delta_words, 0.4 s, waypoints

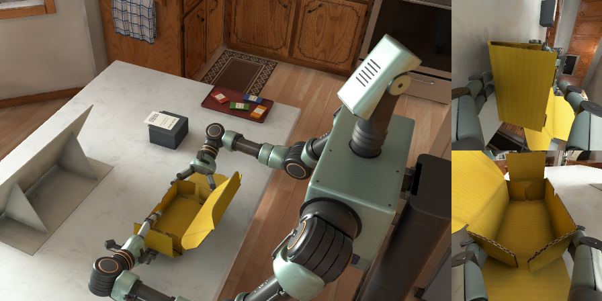R -66 1111 998, -33 36 -87, -93 0 36, 126, tips 0 -83 141, 12 67 148, -12 66 147. L -156 1049 790, 39 38 84, 15 -93 34, 107, tips 0 62 145, 12 -62 146, -12 -62 146. Base. Camera 2073, 3 67 74, 100 -4 0

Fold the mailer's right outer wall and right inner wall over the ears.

R right 1 down 2 tipaway 1 close 9t500524509i500481504m500476504 L right 4 up 9 away 12 tipaway 0 close 5t500500500i500505501m500503501 B500500500
